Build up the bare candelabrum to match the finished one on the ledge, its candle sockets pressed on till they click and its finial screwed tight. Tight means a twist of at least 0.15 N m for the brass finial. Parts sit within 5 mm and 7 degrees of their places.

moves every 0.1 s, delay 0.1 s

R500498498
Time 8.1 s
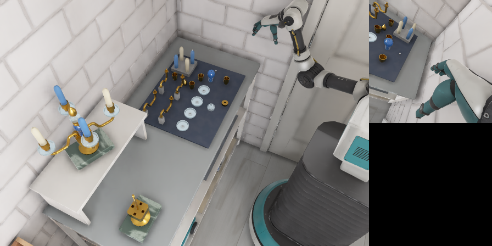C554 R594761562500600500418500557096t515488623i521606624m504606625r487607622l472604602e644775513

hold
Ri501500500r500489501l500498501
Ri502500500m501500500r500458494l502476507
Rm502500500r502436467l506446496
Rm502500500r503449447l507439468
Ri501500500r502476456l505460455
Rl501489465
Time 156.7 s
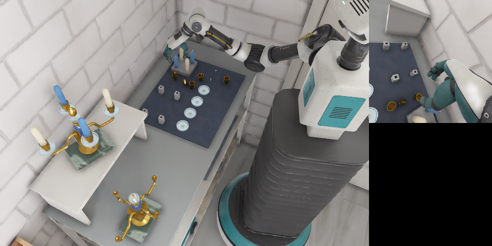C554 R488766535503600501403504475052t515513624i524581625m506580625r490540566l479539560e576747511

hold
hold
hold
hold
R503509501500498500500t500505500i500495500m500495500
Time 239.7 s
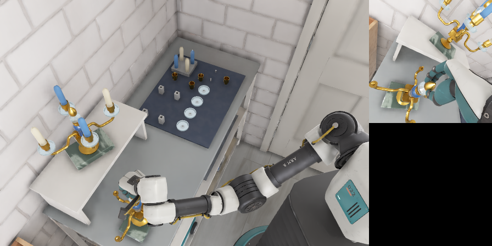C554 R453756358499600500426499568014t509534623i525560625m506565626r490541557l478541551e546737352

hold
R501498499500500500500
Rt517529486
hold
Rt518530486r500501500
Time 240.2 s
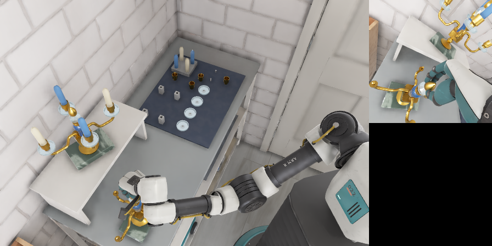C554 R453756358499600500426499567014t510533623i525560624m505565626r490542556l478542550e546737352

Rt513523491i497489496m500485493
Rt505508498i499496499m500495498r500500499
Rt500499500i500501500m500501500r500499500
Rt500497500i500503500m500503500
Rt501495500i500505500m500505500
R502498500t503482500i500518500m500516499r500499502l501498502
Rt504472500i501528500m501525499r500499506l500498505
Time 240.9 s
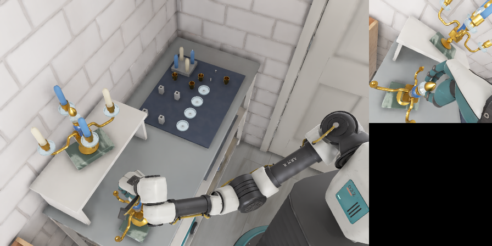C554 R452756358499600500426499568023t510528623i525564625m505570626r490542556l478542550e546737352

R502498499t504478501i498525500m501518500r500499505l500499504
Ri498513500l500499506
Ri498502500r500500502
Rt501500500r500500502l501499504
hold
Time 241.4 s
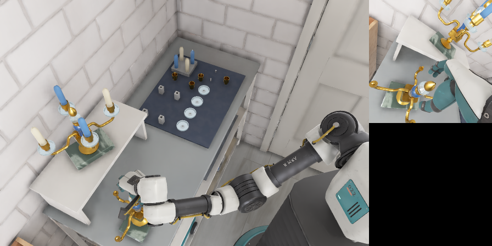C554 R453756358499600500426499568072t514504624i524591625m506591626r490541562l478539557e546737352

R501496499r500500502
R501491499r500500502
R502484500
R503474502500501500500r500500502
R505470507499502500500
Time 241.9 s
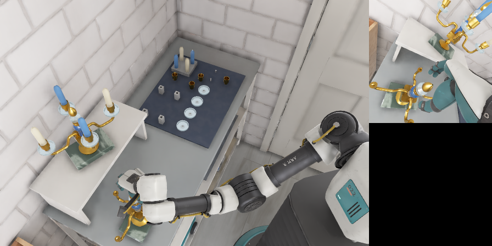C554 R453752358499600500427499568071t515504624i524590625m506591626r490541565l479539559e545736351

R512482521497505499500
R520502536495508499500
R524515544495509499500
R524518544496509499500
R525519541497508499500
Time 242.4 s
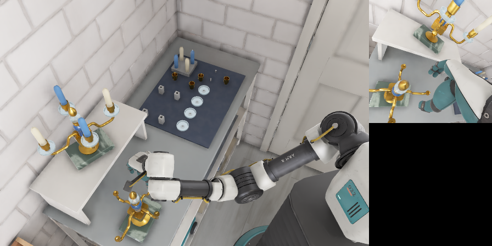C554 R461750374500600493435505576071t515504624i524590625m506590626r490541566l479539559e545740360

R526520540498507499500
R527520540499507499500
R527519541500506499500
R527519541500505499500
R527519540501504499500
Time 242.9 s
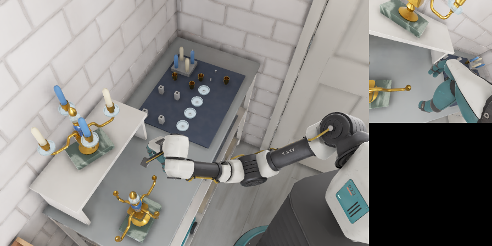C554 R474761395500600490445508583071t515504624i524590625m506590626r490541566l479539559e555753379

R527519540502503499500
R526518540503502499500
R524519541503501498500
R522520541503500498500
R519521542503500498500
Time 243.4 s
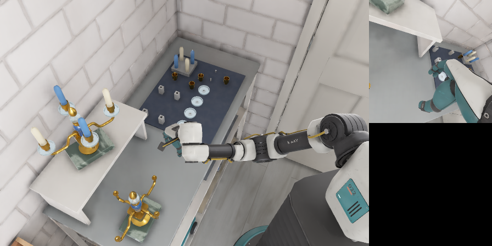C554 R487773418502600494449506586071t515504624i524590625m506590626r490541566l479539559e569758403

R516522544503501498500
R511522544503501499500
R508522545502502499500
R506522545502503500500
R504521546501503501500
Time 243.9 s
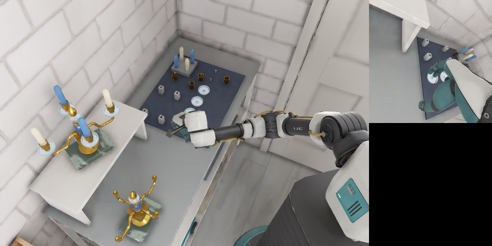C554 R493785442505600498451504587071t515504624i524590625m506590626r490541566l479539559e582752426

R503521547501504502500
R503520545501505503500
R503520537501504503500
R502519529501503502500
R501516516501502501500
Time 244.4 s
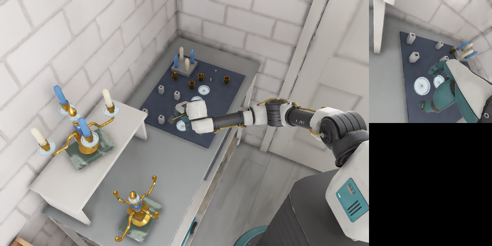C554 R494797465501600499456501590071t515504624i524590625m506590626r490541566l479539559e586745436

R501512505501501501500
hold
R501501499
hold
hold
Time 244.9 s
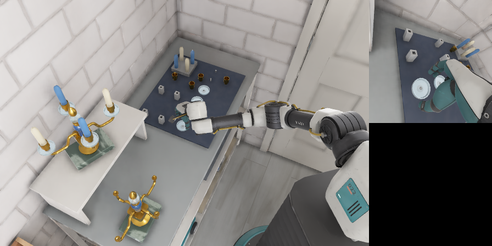C554 R495802468501600500458500591071t515504624i524590625m506590626r490541566l479539559e586747434

hold
hold
R500498499
R499497499
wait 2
R501499499
hold
R501501499
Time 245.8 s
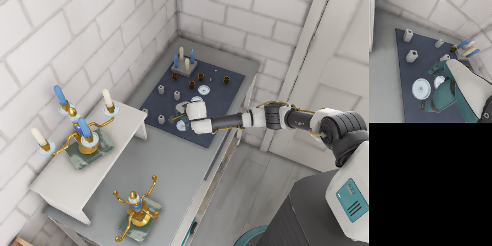C554 R494802468500600500458500591071t515504624i524590625m506590626r490541566l479539559e585747434

R501506498
R500512498
R500517499
R500516499
R500509499
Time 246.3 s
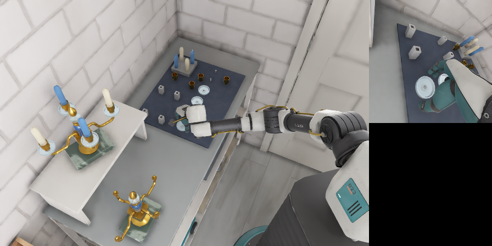C554 R494808468501600500458500591071t515504624i524590625m506590626r490541566l479539559e585749430

R501503499
hold
R501499499
hold
hold
Rt500505500i500494500m500495499
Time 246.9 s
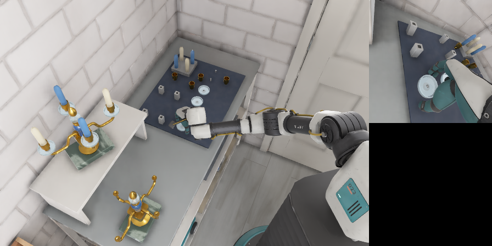C554 R494810468500600500458500591071t515504624i524590625m506590626r490541566l479539559e584751429

hold
Rt500505500i500494500m500495500
Rt500505500i500494500m500495500
Rt500505500i500495500m500495500
Rt500505500i500495500m500495500
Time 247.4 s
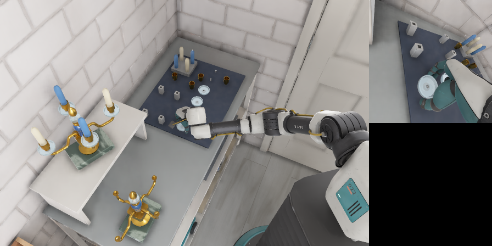C554 R494810468500600500458500591057t515510624i524582625m506583625r490541566l479539559e584751429

Rt500504500i500500501m500495500
Rt500499500i500501500m501495500
Rt500503500i500498500m500499500
Rt500509499i500495499m500497499r500500498l500501498
Rt501513499i499493500m500496499r500500497l501500497
Rm500495499l501500497
R501495499t501512499i499493500m500494499r500500497l501500497
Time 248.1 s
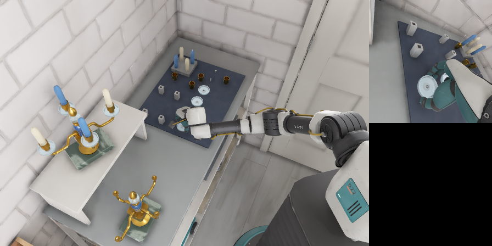C554 R494810468500600500458500591052t515513624i524580625m506580625r490541564l479539557e584751429

R501490499r500500497
R500483497l500500498
R498475492499499500500r499500497l500500498
R496474479498496499500
R493479461497492497500r500501497l500501498
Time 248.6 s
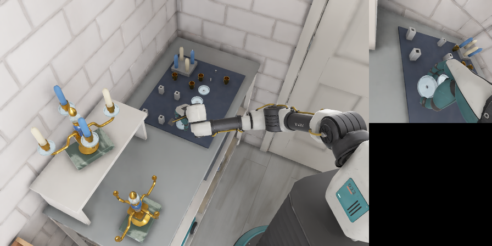C554 R493803466500600499457501590051t515513624i524580626m506580625r490540560l479539554e585749432

R493487447497490496500
R493489443497489496500
R495490444496488496500r499501498l500501499
R497488444496488497500
R499487445496488498500
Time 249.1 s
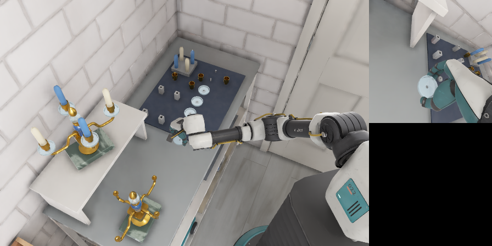C554 R491797438507600494440509580051t515513624i524580626m506580625r490542557l479541552e583754424

R500485445496489498500
R501482446496489498500
R502480446496488499500
R503477446496488500500
R504476448496488500500
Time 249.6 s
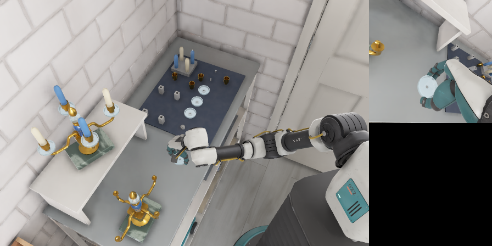C554 R491788410511599490425515565051t515513624i524580626m506580625r490542556l478541551e581762409

R504474449496488500500
R503473449496488501500
R501471449496487501500
R498471450496487502500
R493471451496487502500
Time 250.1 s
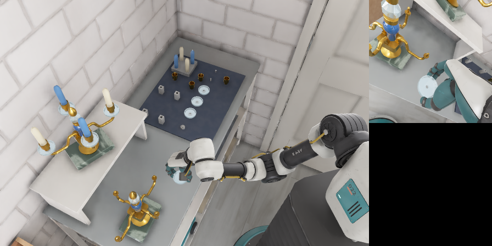C554 R492775383513598486413518545051t515513624i524580626m506580625r490542556l478541551e576766388

R488472452497486503500
R481474454498486503500
R475477455499486503500
R469480457500487504500
R464483459501487504500
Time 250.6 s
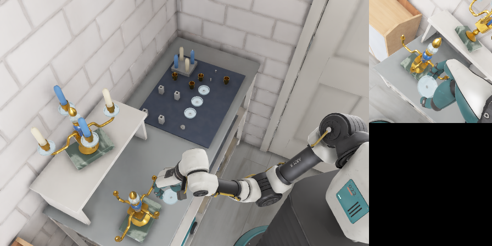C554 R483762358512598485403515521051t515513624i524580626m506580625r490542556l478541551e565760364

R461487461502487504500
R459490463504488505500
R457494465504488505500
R455498467505489505500
R456505472505490505500
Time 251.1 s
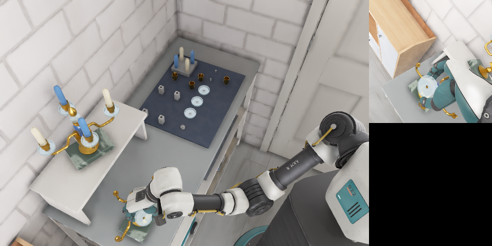C554 R463757341508599492400508501051t515513624i524580626m506580625r490542556l478541551e552745351

R459511477505490504500
R462516482504491504500
R469521489503494504500
R478524496502496503500
R489521500
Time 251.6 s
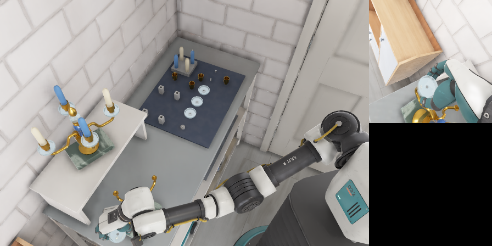C554 R440766329503600502401503484051t515513624i524580626m506580625r490542556l478541551e541728348

R498515501
R502508501
hold
hold
hold
R501498500501500500500
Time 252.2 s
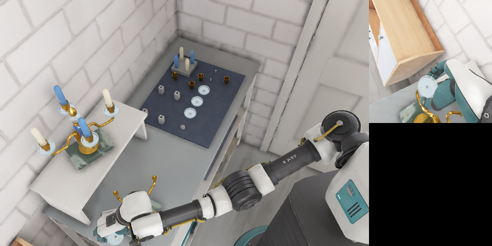C554 R438771329501600502401502483051t515513624i524580626m506580625r490542556l478541551e539725349

R501499500500500500500
R501499501498500500500
R501501504497500501500
R501502503
R502504501499500500500
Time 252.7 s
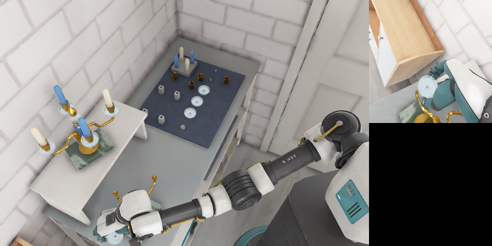C554 R438772330501600501401501483051t515513624i524580626m506580625r490542556l478541551e539726350

R502503500
R502503500
R502502499
R501501499
R501501499
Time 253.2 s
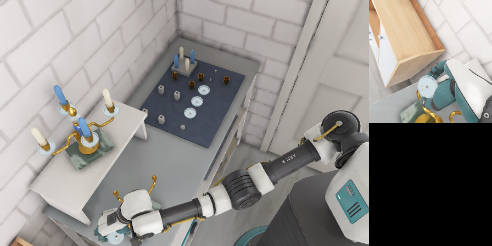C554 R438775331501600500401501483051t515513624i524580626m506580625r490542556l478541551e540727350

R502500500
R502500500
R502501500
R502501500
R502503500
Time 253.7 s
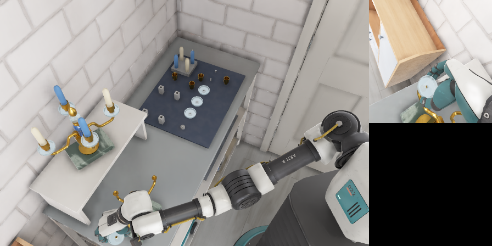C554 R438776331501600500401501483051t515513624i524580626m506580625r490542556l478541551e540727350

R502503500
R502502500
R502502500t499512499i500493499r500501499l500501499
R502502500
R502502500
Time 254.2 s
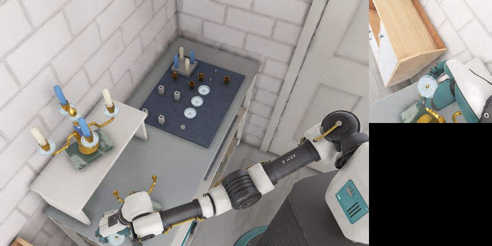C554 R438778331501600500401501483051t515513624i524580626m506580625r490542556l478541551e540727350

R502502500
hold
hold
R502499500
hold
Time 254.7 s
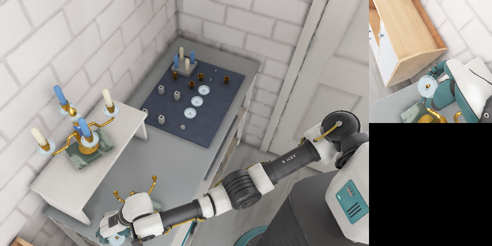C554 R438780331501600500401501483051t515513624i524580626m506580625r490543556l478542550e540727350

Rt501509499i499495499m500496499
Rt500503500i500498500m500498500
Rt500499500i500501500m500501500
Rt499497500i500503500m500503500
Rt499495500i500505500m500505500
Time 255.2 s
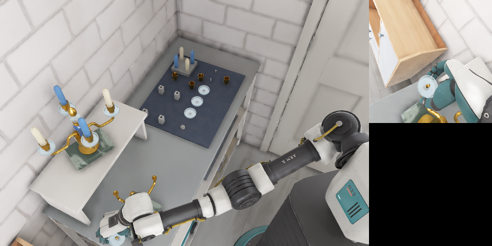C554 R438780331501600500401501483053t515512624i525581626m506581625r490543556l478542550e540727350

Rt500491500i499510500m500509500r500499504l500498504
Rt500493500i499507500m500507500l501497504
Rr500498507l500499504
Rr500500504l500500502
Rr500500504l500500502
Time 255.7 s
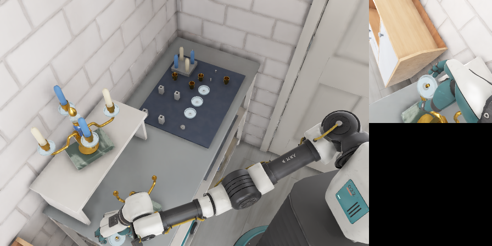C554 R438780331501600500401501483071t515504625i524590625m506590625r490541560l478540554e540727350

R501496499r500500502
R501490499r500500502l501500502
R502483499r500500502
R503472500l500500502
R504463502r500499501l500500502
